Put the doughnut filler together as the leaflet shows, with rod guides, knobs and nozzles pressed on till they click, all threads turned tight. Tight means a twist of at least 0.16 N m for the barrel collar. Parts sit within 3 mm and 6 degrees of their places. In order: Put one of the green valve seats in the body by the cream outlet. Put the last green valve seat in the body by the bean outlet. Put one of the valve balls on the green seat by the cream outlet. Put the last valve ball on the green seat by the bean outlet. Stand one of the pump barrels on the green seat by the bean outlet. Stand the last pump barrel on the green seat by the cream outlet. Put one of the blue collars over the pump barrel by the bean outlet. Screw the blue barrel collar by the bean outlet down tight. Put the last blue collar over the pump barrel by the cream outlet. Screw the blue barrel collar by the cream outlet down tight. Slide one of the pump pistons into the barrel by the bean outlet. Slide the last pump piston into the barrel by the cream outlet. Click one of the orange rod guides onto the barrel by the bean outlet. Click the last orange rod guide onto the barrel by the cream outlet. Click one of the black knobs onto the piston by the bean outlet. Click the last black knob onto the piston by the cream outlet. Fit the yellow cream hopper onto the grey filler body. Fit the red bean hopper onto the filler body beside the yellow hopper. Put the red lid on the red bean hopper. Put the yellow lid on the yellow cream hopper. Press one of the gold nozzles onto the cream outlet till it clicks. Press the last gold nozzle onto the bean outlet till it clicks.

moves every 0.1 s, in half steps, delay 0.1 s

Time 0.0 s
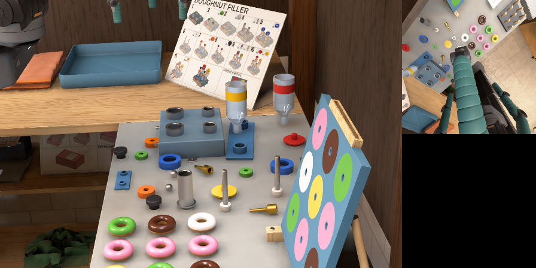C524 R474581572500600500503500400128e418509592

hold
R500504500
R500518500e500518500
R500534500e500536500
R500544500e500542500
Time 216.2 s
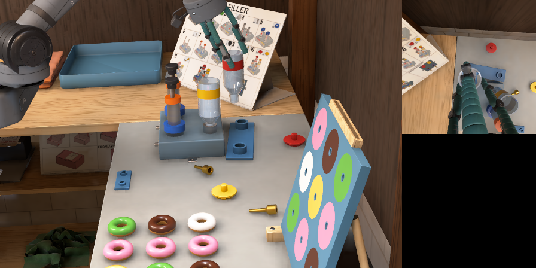C524 R513637682540591513571479433060e441555634

R434498489
R462516494
R486518499
hold
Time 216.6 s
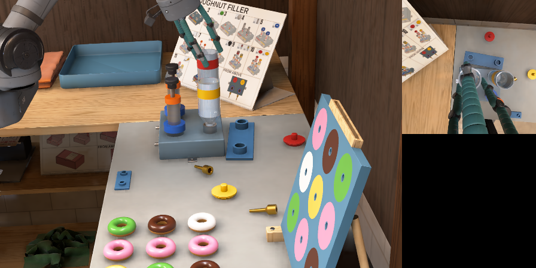C524 R499636679539591513571479433060e431549629

R500500500
hold
R500502500
R498514500500500504500
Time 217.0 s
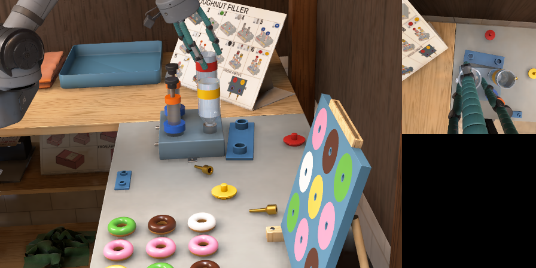C524 R498637679538591513572479433060e431549629

R498524500500500508500
R500524502
R500518502
R496512498
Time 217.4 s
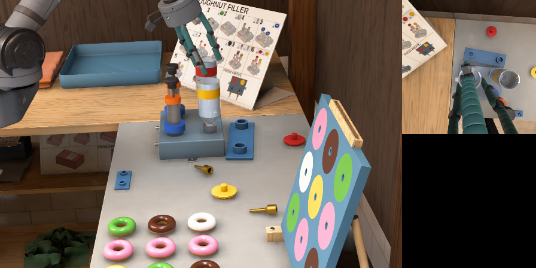C524 R498641680535593513572482433060e433551630

hold
hold
hold
R498502500
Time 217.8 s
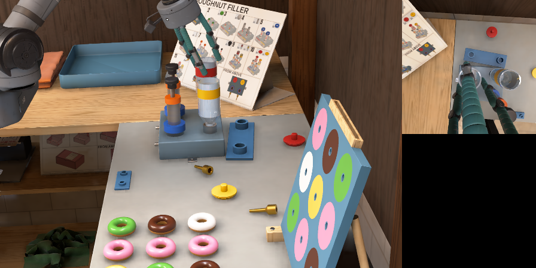C524 R498641679536592514572482433060e433551630

R498494500
R500486500
R500482500
R500488498
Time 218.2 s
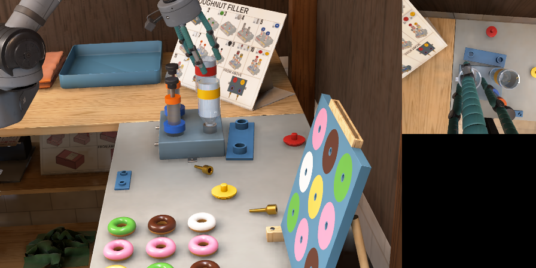C524 R498639680535593513572482433060e433550630

hold
hold
hold
R500508502
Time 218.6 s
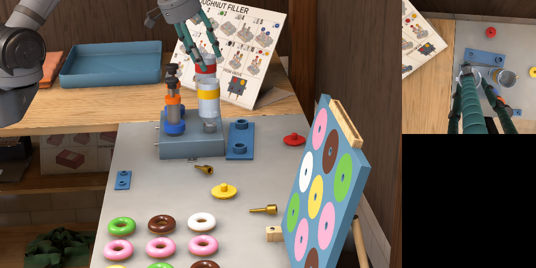C524 R498638679535593513572482433060e433550630

R502518502
R502520500
R500516498
R500512500
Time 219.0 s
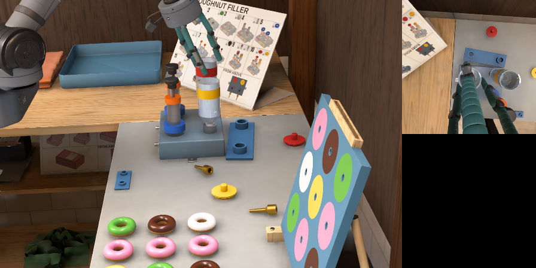C524 R498641680535593513572482433060e433551631

R500512500
hold
hold
R500502500
R500494500
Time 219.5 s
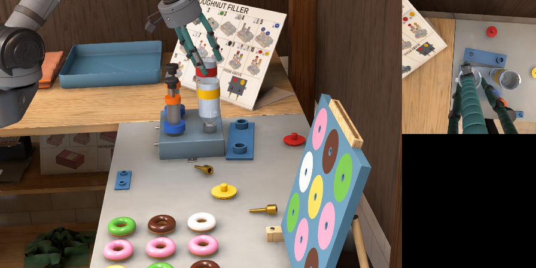C524 R498641680536593513572482433060e433551631

R500486500
R500482500
R500488500
hold
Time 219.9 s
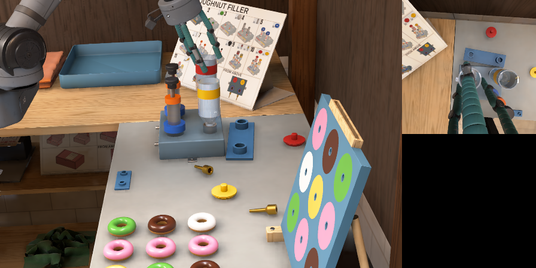C524 R498638679535593513572482433060e433550630

hold
hold
R498498500
hold
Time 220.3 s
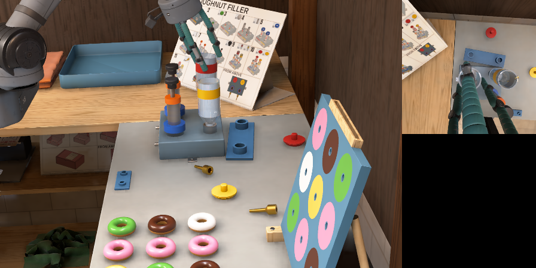C524 R498638680535593513572482433060e433550630

R500502500
R498510500
R498518498
R498520498
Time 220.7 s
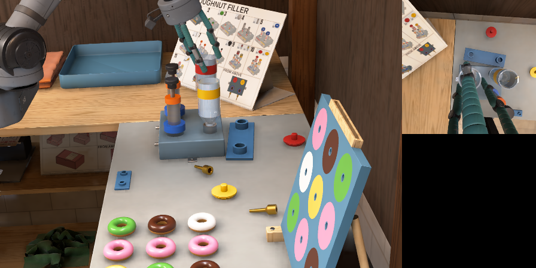C524 R498639680535593513572482433060e433550630

R498516498
hold
R500512500500500500500
hold
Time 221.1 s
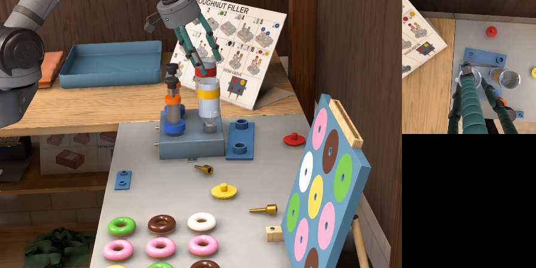C524 R498641679536592513572482433060e433550630

hold
R500502502
R500494502
R500486500
R500480498
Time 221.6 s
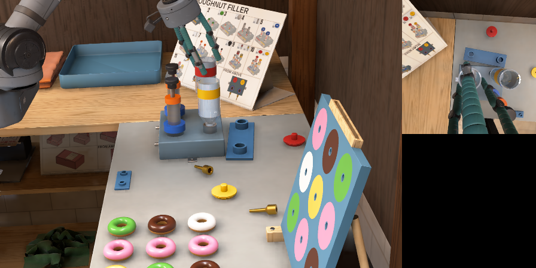C524 R498640680536593513572482433060e433550630

hold
hold
R502500502
hold
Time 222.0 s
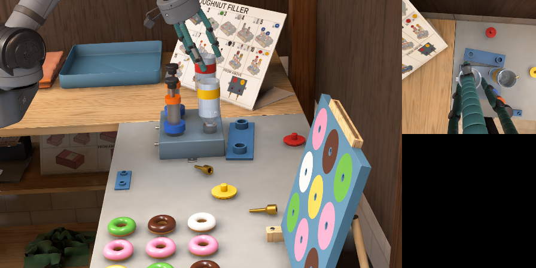C524 R498638679536592513572482433060e432549630

hold
hold
R500510498e500510498
R500520498
R500520498
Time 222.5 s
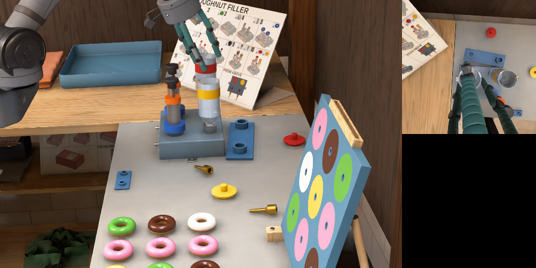C524 R498639679536593513572482433060e433550630

R498516500
hold
hold
hold
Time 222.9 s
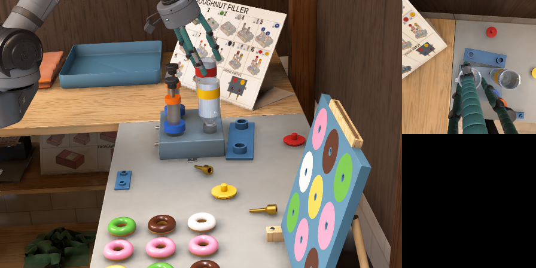C524 R498641679537592514572481433060e433551630

R500504498
R498494498
R498486498
R500482500
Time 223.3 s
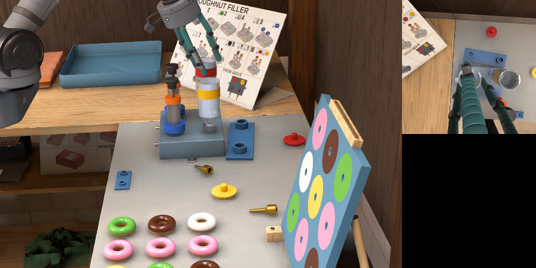C524 R498640679536592513572482433060e432551630

R500488500
hold
hold
hold
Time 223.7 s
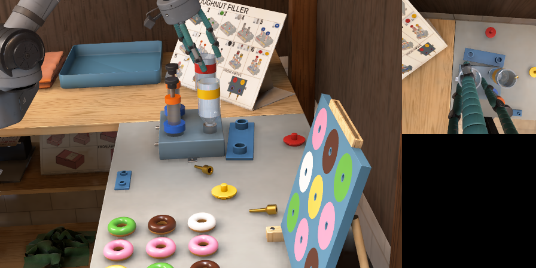C524 R498638679536593513572482433060e432550629

R500510504
R502520506
R502520504
R500516500
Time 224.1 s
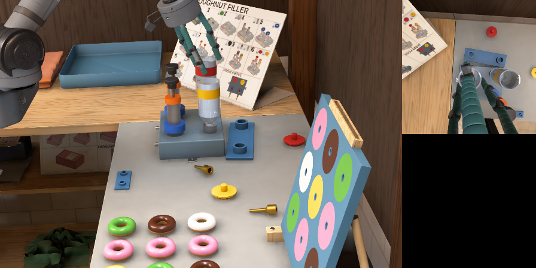C524 R498641680536592513572482433060e433551630

hold
hold
R500512500
hold
